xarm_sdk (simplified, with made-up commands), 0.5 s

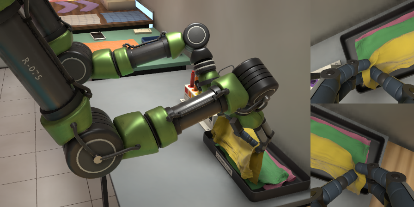R 653 -122 134, 51 0 -86, 42 -87 25, 0, tips 0 -16 143, 12 -2 144, -12 -3 145. L 656 72 132, 51 1 -86, -41 -88 -25, 0, tips 0 17 143, 12 4 144, -12 2 145. Base. Camera 191 -761 634, 25 85 -46, 96 -28 0
right.set_servo_cartesian([653.0, -121.8, 133.9, 163.9, -26.6, 32.8])
right.set_gripper_position(0)
right.move_thumb(0.0, -15.7, 143.2)
right.move_index(11.5, -2.1, 144.1)
right.move_middle(-11.5, -2.7, 145.4)
left.set_servo_cartesian([655.7, 72.2, 131.9, -163.8, -26.3, -32.4])
left.set_gripper_position(0)
left.move_thumb(0.0, 17.0, 143.5)
left.move_index(11.5, 3.5, 144.4)
left.move_middle(-11.5, 1.7, 144.8)
base.move(0.0, 0.0, 0.0)

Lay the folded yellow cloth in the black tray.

right.set_servo_cartesian([680.8, -121.8, 100.1, 164.6, -25.0, 33.1])
right.move_thumb(0.0, -9.5, 141.1)
right.move_index(11.5, -6.7, 141.6)
right.move_middle(-11.5, -9.1, 142.2)
left.set_servo_cartesian([684.5, 72.0, 97.3, -164.8, -25.0, -32.7])
left.move_thumb(0.0, 8.8, 140.5)
left.move_index(11.5, 9.2, 141.1)
left.move_middle(-11.5, 6.9, 141.7)
base.move(-0.1, 0.0, 0.0)
